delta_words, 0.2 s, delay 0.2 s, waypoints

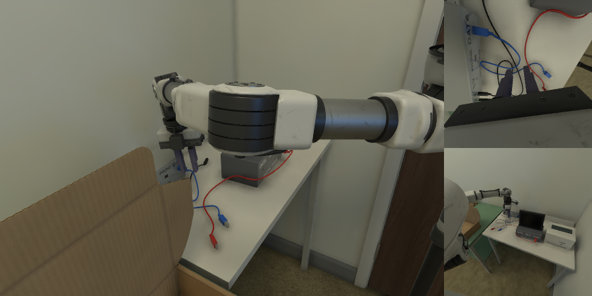R -107 415 684, 13 99 -2, 98 -13 -15, 24. Base. Camera 520, -2 46 89, 100 4 0

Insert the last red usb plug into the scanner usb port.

R right 20 down 10 near 50 tipnear 3 cw 41 tipright 4 B500500500
